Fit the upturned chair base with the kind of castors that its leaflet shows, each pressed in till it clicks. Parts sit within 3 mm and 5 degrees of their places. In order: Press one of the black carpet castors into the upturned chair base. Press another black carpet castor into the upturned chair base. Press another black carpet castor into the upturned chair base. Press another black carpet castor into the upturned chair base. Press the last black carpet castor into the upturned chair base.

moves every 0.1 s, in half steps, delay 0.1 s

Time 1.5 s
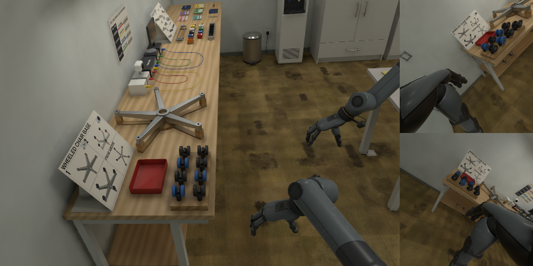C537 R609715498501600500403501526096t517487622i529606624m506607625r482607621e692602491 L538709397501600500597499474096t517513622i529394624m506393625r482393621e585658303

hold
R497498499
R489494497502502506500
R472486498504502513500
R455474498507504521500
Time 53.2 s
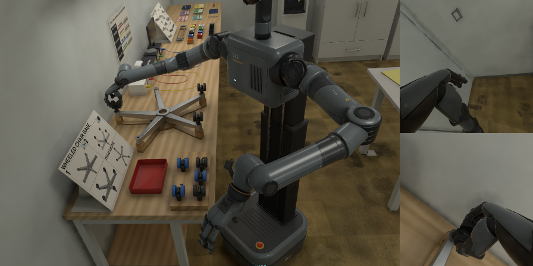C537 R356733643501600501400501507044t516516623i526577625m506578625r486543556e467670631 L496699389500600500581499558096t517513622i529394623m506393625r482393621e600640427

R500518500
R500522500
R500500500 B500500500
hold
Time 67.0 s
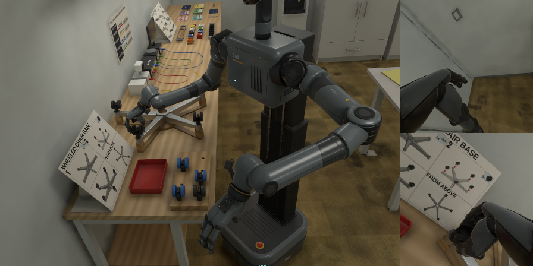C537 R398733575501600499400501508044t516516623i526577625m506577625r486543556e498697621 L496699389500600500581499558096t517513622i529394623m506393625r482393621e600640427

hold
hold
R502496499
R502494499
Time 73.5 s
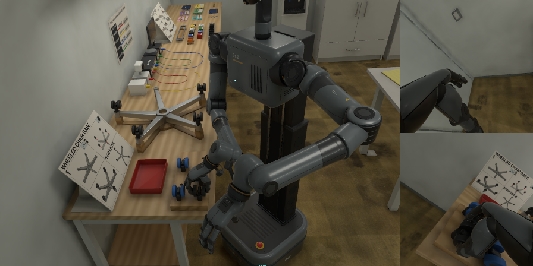C537 R476749477501600493400502509045t516515624i526577625m506578625r487540565e501704569 L496699389500600500581499558096t517513622i529394623m506393625r482393621e600640427

Ri498479495r500500497
R498496501
R499480503r500500497
R501460502
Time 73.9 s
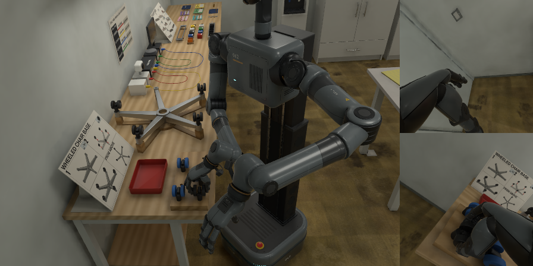C537 R476748478501600493400502509045t516515624i526576625m506577625r487540561e501704569 L496699389500600500581499558096t517513622i529394623m506393625r482393621e600640427

R502436506e492498496
R501414508r500501497e490498495
R492402521e489498499
R482402535e487500506
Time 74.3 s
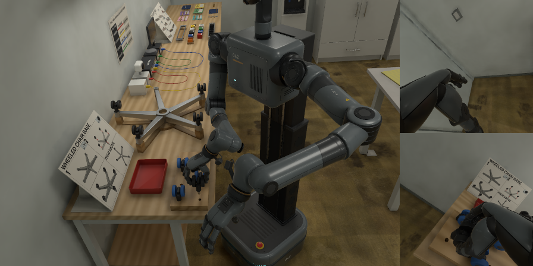C537 R476733479501600492400502509045t516515624i526576625m506577625r487541558e500704569 L496699389500600500581499558096t517513622i529394623m506393625r482393621e600640427

R468418556e481502527
R455440575r500502499e479504547
R446458588e480504561
R441470592e482504569
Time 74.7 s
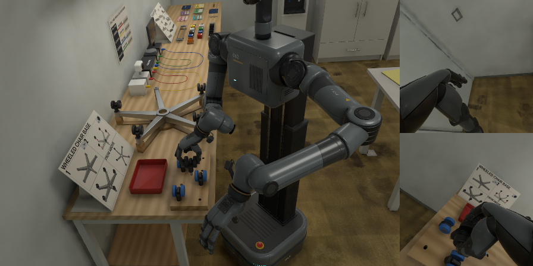C537 R468717492501600492400502509045t516515624i526576625m506577625r486542557e497704575 L496699389500600500581499558096t517513622i529394623m506393625r482393621e600640427

R440474595503500501500e485500572
R441476592e487496571
R441476592503502501500e490492573
R443476592e493490569
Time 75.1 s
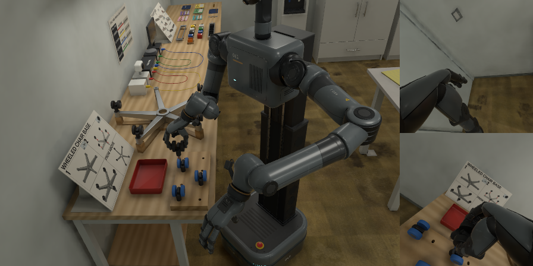C537 R455712512501600493400502509045t516515624i526576625m506577625r486543556e493704591 L496699389500600500581499558096t517513622i529394623m506393625r482393621e600640427

R444474593502500499500e497488568
R442474594e500486567
R442476594503500501500e506482565
R444478595e512480563
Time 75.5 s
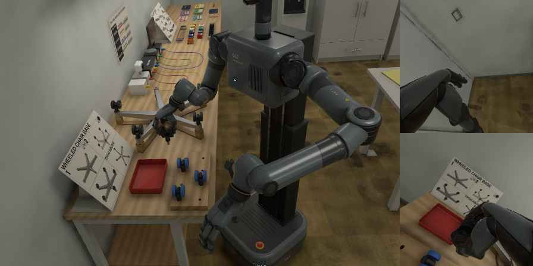C537 R444707530502600494400502509045t516515624i526576625m506577625r486543556e493702606 L496699389500600500581499558096t517513622i529394623m506393625r482393621e600640427

R447480599503502501500t505536490i498481496e518480563
R450482600e523480560
R452484601503500501500
R455486602
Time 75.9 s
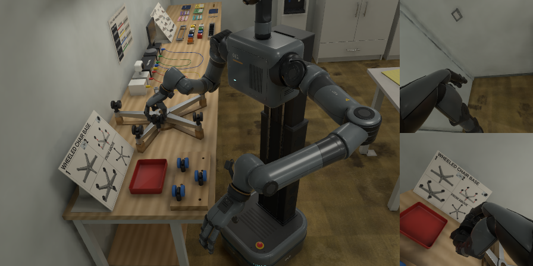C537 R432703551501600495400502509045t517515624i526576625m506577625r486543556e497698620 L496699389500600500581499558096t517513622i529394623m506393625r482393621e600640427

R459490603
R462492604503500501500
R465494608
R468498609
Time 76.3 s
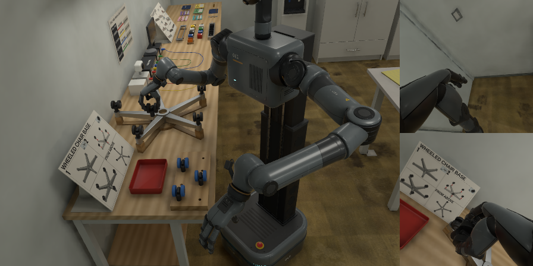C537 R422700577501600496400501508045t517515624i526576625m506577625r486543556e505694629 L496699389500600500581499558096t517513622i529394623m506393625r482393621e600640427

R471502608502502499500e534482529
R474502609
R478504610503500501500
R483508610503500501500
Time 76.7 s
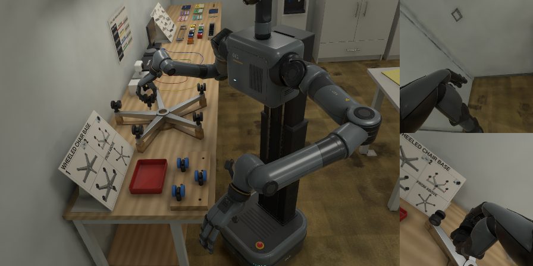C537 R416700597502600497400502509045t517515624i526576625m506577625r486543556e512690635 L496699389500600500581499558096t517513622i529394623m506393625r482393621e600640427

R485512612
R487514611503502501500
R489516611
R493518611503500501500
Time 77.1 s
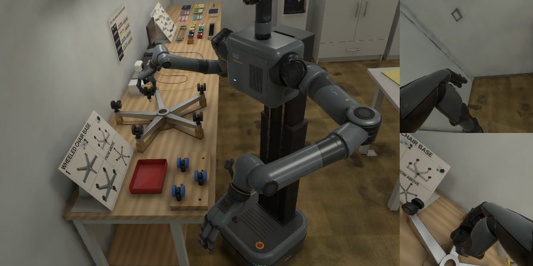C537 R413703621501600498400501509045t517515624i526576625m506577625r486543556e518687638 L496699389500600500581499558096t517513622i529394623m506393625r482393621e600640427

R497518610
R499520609
R499520609
R500522611503502501500
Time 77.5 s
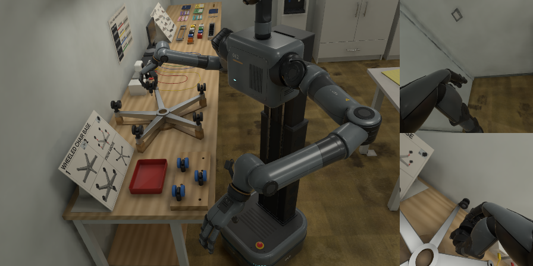C537 R412708648501600499400501509045t517515624i526576625m506577625r486543556e521684641 L496699389500600500581499558096t517513622i529394623m506393625r482393621e600640427

R498522612
R499522609502500499500
R499520609
R499520609
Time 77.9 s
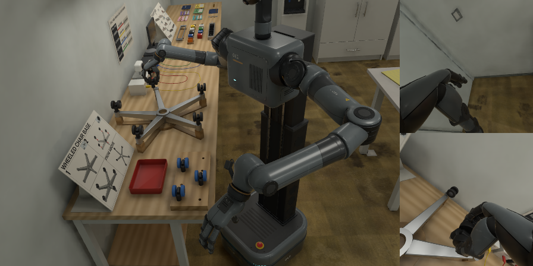C537 R412712672501600499400501509045t517515624i526576625m506577625r486543556e519681645 L496699389500600500581499558096t517513622i529394623m506393625r482393621e600640427

R497522602
R496522594
R496522581
R494524567
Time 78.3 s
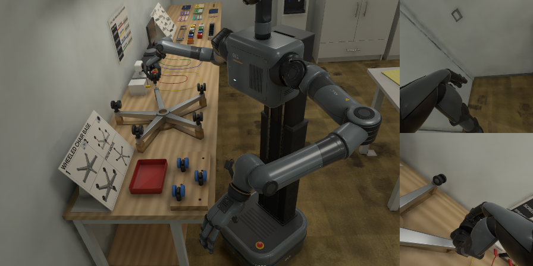C537 R411717694501600499400501509045t517515624i526576625m506577625r486543556e512676649 L496699389500600500581500558096t517513622i529394623m506393625r482393621e600640427

R493522551
R493520538
R495514525
R495508512
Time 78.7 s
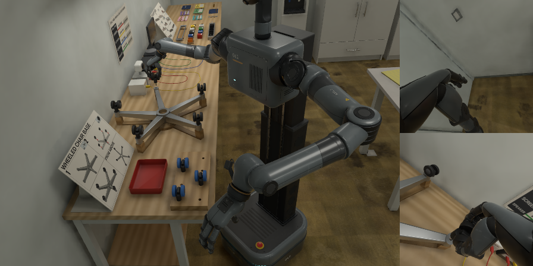C537 R410722704501600499400501509045t517515624i526576625m506577625r486543556e503672650 L496699389500600500581499558096t517513622i529394623m506393625r482393621e600640427

R499504504
hold
hold
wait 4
R500500500
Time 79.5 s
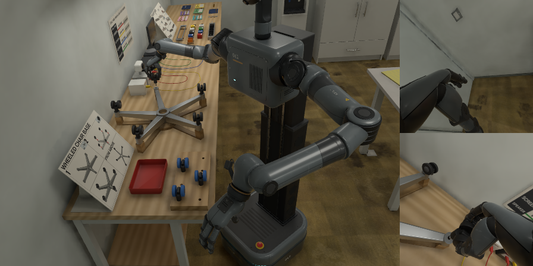C537 R409723705501600500400501509045t517515624i526576625m506577625r486543556e502672650 L496699389500600500581499558096t517513622i529394623m506393625r482393621e600640427

R498504501
R496508501502498499500
R494510502
R494508500501498502500
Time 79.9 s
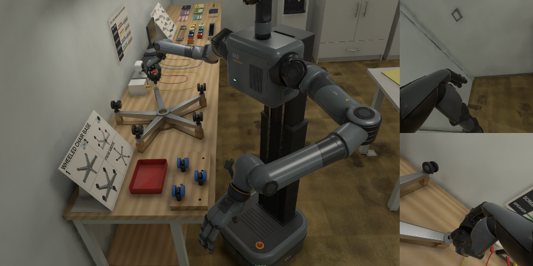C537 R409724706502600501400502508045t517515624i526576625m506577625r486543556e501672649 L496699389500600500581499558096t517513622i529394623m506393625r482393621e600640427

R497508499
R500510500
R501510502
R500510500
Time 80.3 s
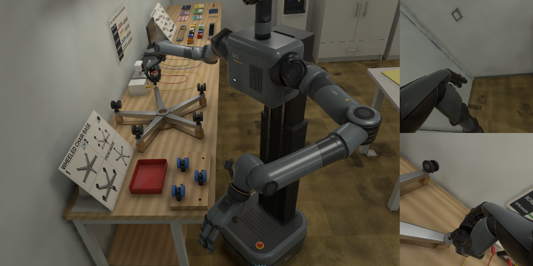C537 R408727706501600501400501508045t517515624i526576625m506577625r486543556e500672649 L496699389500600500581499558096t517513622i529394623m506393625r482393621e600640427

R500510500
R500512500
R500510500
R500510500
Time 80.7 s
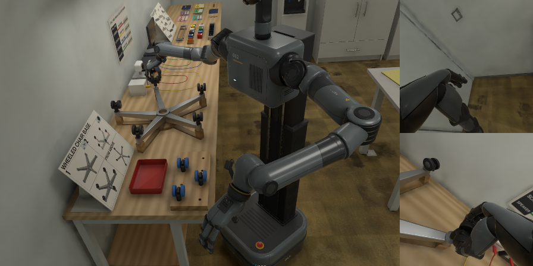C537 R408729706501600501400501508045t517515624i526576625m506577625r486543556e499672648 L496699389500600500581499558096t517513622i529394623m506393625r482393621e600640427

R500510500
R500510500
R500510500
R500510500
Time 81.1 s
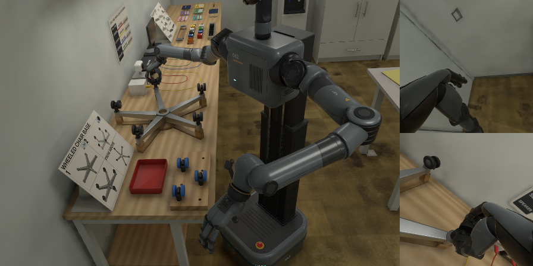C537 R408731706501600501400501508045t517515624i526576625m506577625r486543556e498673648 L496699389500600500581499558096t517513622i529394623m506393625r482393621e600640427

R500510500
R500512500
R500514500
R500518500
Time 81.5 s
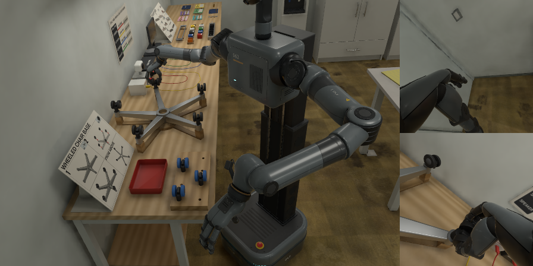C537 R408733706500600501400500508044t517515624i526576625m506577625r486543556e497673647 L496699389500600500581500558096t517513622i529394623m506393625r482393621e600640427

R501522502
R499502503
hold
R499504503
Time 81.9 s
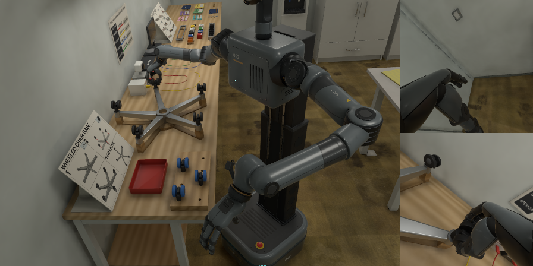C537 R408733706501600501400501508045t517515624i526576625m506577625r486543556e497673647 L496699389500600501581499558096t517513622i529394623m506393625r482393621e600640427

hold
hold
hold
R501498502
R503494501
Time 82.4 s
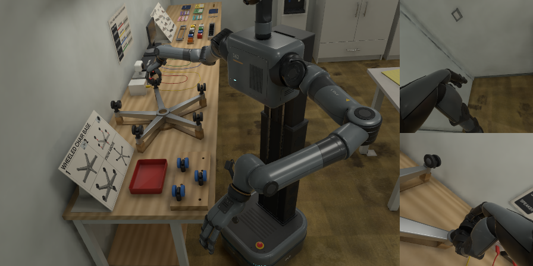C537 R408733706501600501400501508044t517515624i526576625m506576625r486543556e497673647 L496699389500600500581499558096t517513622i529394623m506393625r482393621e600640427

R501494502
hold
hold
R500498500t501519497i499490499m500491498
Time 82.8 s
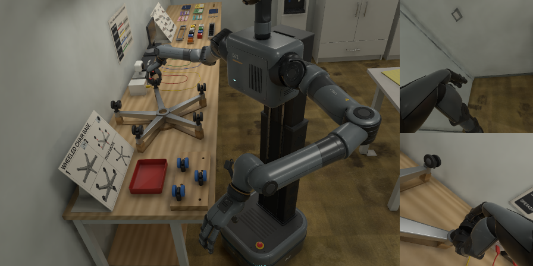C537 R408733706501600501400501508045t517515624i526576625m506576625r486543556e497673648 L496699389500600500581499559096t517513622i529394623m506393625r482393621e600640427

R500500500t500499500i500499500m500499500
Ri500501500m500501500
Rt500499500i500501500m500501500
Rt500499500i500502500m500502500
R503498501t500498500i500503500m500503500
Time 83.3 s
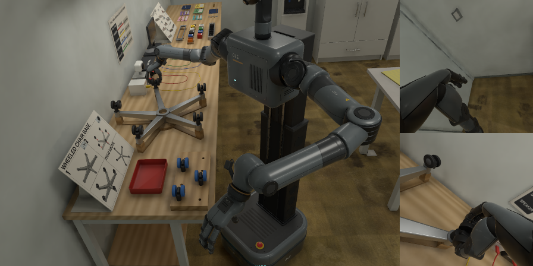C537 R408732706501600501400501508049t517512624i526578625m506578625r486543556e497673647 L496699389500600500581499558096t517513622i529394623m506393625r482393621e600640427

R503482501t500493499i501509499m500508499r500498504
R500460500t500491499i501510499m500510499r500497506
R501434497t500494500i501507500r500498507
R506418492m500504500r500499506
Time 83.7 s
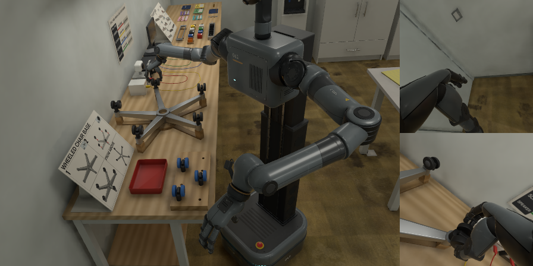C537 R408728706501600501400501508062t517507623i527585624m506585625r487541559e499672648 L496699389500600500581499558096t517513622i529394623m506393625r482393621e600640427

R520416471r500500504
R536424447t500501500r500500503
R550444427
R554464420m500499500
